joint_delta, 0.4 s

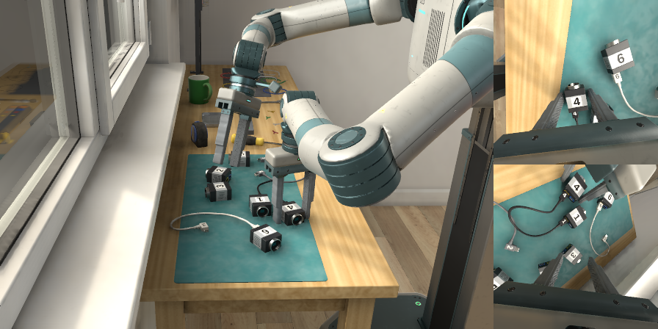R joints 71 28 -87 110 -117 66 -59, 581 14 93, 21 37 -90, 57 71 42, 62. L joints 63 37 -91 125 62 -89 17, 434 137 12, 0 0 -100, 95 32 0, 62. Torso joints 750. Base. Camera 606 1150 611, -6 -91 -42, -100 5 3

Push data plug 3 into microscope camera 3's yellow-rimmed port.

R588397350494372574232500 L500500500501499500500500 B500500500
